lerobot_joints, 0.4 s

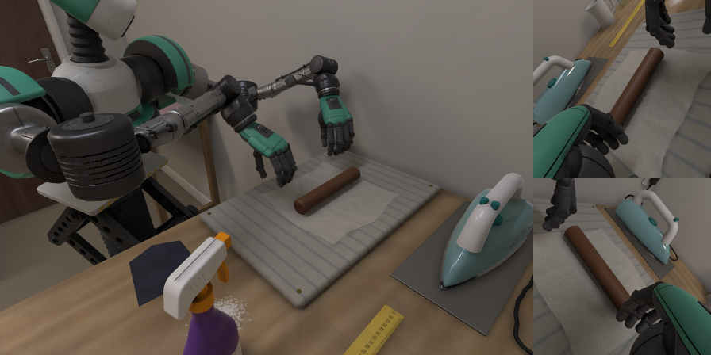R joints 101 13 -92 110 -126 93 -82, 443 82 88, 1 0 -100, 100 -4 1, 42, tips 15 18 124, 21 75 125, 4 75 125, -13 76 122, -28 78 110. L joints 46 52 -18 97 82 -86 -33, 527 279 85, -1 1 -100, -56 83 1, 40, tips 15 -21 124, 21 -75 125, 4 -77 125, -12 -77 122, -28 -80 109. Torso joints 227. Base. Camera 686 -498 467, -35 78 -52, 92 39 -5
{"right_j1.pos": 100.9, "right_j2.pos": 13.0, "right_j3.pos": -92.3, "right_j4.pos": 109.6, "right_j5.pos": -125.5, "right_j6.pos": 93.2, "right_j7.pos": -81.6, "right_grip.pos": 44, "right_thumb_x.pos": 14.6, "right_thumb_y.pos": 18.3, "right_thumb_z.pos": 124.0, "right_index_x.pos": 20.8, "right_index_y.pos": 75.5, "right_index_z.pos": 125.0, "right_middle_x.pos": 4.0, "right_middle_y.pos": 75.1, "right_middle_z.pos": 125.3, "right_ring_x.pos": -12.8, "right_ring_y.pos": 75.7, "right_ring_z.pos": 121.7, "right_little_x.pos": -27.8, "right_little_y.pos": 78.1, "right_little_z.pos": 109.6, "left_j1.pos": 45.7, "left_j2.pos": 51.9, "left_j3.pos": -18.5, "left_j4.pos": 97.0, "left_j5.pos": 81.6, "left_j6.pos": -85.6, "left_j7.pos": -32.8, "left_grip.pos": 41, "left_thumb_x.pos": 15.4, "left_thumb_y.pos": -21.3, "left_thumb_z.pos": 123.8, "left_index_x.pos": 20.9, "left_index_y.pos": -74.8, "left_index_z.pos": 125.4, "left_middle_x.pos": 4.1, "left_middle_y.pos": -77.0, "left_middle_z.pos": 125.1, "left_ring_x.pos": -12.4, "left_ring_y.pos": -77.0, "left_ring_z.pos": 121.7, "left_little_x.pos": -27.6, "left_little_y.pos": -80.1, "left_little_z.pos": 109.1, "t1.pos": 226.6, "forward.pos": 0.0, "left.pos": 0.0, "turn_left.pos": 0.0}

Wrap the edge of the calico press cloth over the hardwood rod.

{"right_j1.pos": 100.7, "right_j2.pos": 13.5, "right_j3.pos": -92.3, "right_j4.pos": 110.0, "right_j5.pos": -125.3, "right_j6.pos": 92.9, "right_j7.pos": -81.9, "right_grip.pos": 44, "right_thumb_x.pos": 14.7, "right_thumb_y.pos": 18.3, "right_thumb_z.pos": 123.9, "right_index_x.pos": 20.7, "right_index_y.pos": 75.6, "right_index_z.pos": 125.0, "right_middle_x.pos": 4.0, "right_middle_y.pos": 75.1, "right_middle_z.pos": 125.3, "right_ring_x.pos": -12.9, "right_ring_y.pos": 76.0, "right_ring_z.pos": 121.7, "right_little_x.pos": -27.7, "right_little_y.pos": 78.2, "right_little_z.pos": 109.6, "left_j1.pos": 45.9, "left_j2.pos": 51.5, "left_j3.pos": -18.6, "left_j4.pos": 96.8, "left_j5.pos": 81.2, "left_j6.pos": -85.3, "left_j7.pos": -32.9, "left_grip.pos": 43, "left_thumb_x.pos": 15.1, "left_thumb_y.pos": -18.5, "left_thumb_z.pos": 124.0, "left_index_x.pos": 20.9, "left_index_y.pos": -75.5, "left_index_z.pos": 125.5, "left_middle_x.pos": 4.1, "left_middle_y.pos": -75.4, "left_middle_z.pos": 125.2, "left_ring_x.pos": -12.5, "left_ring_y.pos": -76.6, "left_ring_z.pos": 121.6, "left_little_x.pos": -27.7, "left_little_y.pos": -78.2, "left_little_z.pos": 109.0, "t1.pos": 226.6, "forward.pos": 0.0, "left.pos": 0.0, "turn_left.pos": 0.0}
